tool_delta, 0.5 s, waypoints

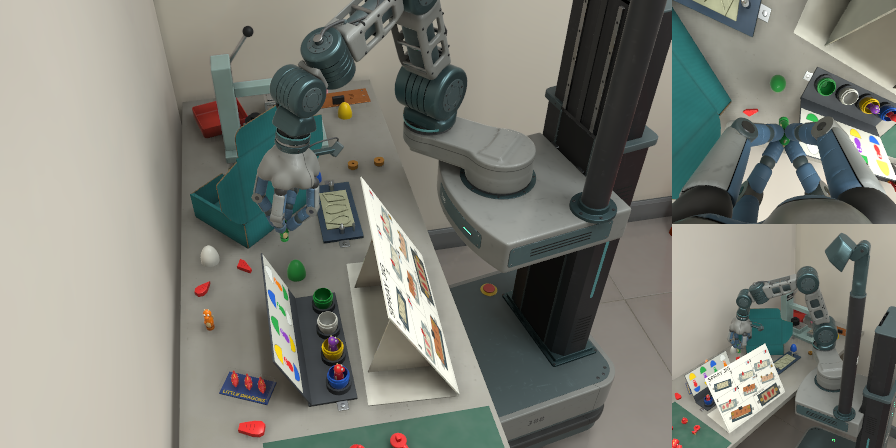R -135 854 959, -18 98 -11, -22 -14 -97, 9, tips 0 -14 157, 15 0 157, 0 14 157, -14 0 157. Base. Camera 1026, -3 67 74, 100 4 0

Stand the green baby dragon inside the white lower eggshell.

R571574519485514401491t500507496i490500495m500487493r511500494
